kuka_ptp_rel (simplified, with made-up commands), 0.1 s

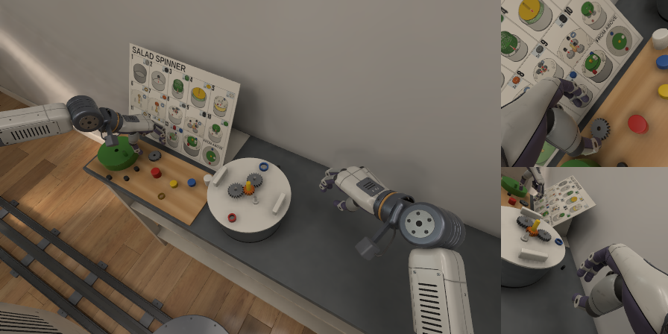R joints 33 46 -27 95 91 -59 -43, 580 -207 198, 17 30 -94, 47 81 35, 27, tips 15 26 124, 24 68 126, 6 68 125, -9 40 66, -21 39 60. L joints 42 68 -64 95 70 -37 3, 545 363 79, 0 0 -100, -92 40 0, 61, tips 15 -9 124, 24 -85 126, 6 -85 125, -10 -40 66, -21 -39 59. Torso joints 811. Base. Camera 241 -194 753, 47 29 -83, 49 -87 -2

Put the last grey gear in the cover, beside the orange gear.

R: PTP_REL {A1 -0.02, A2 0.01, A3 0.02, A4 -0.03, A5 0.04, A6 0.00, A7 -0.05}
R: GRIP(26.3)
L: PTP_REL {A1 -0.45, A2 -0.53, A3 -0.13, A4 -1.03, A5 0.50, A6 0.57, A7 -1.06}
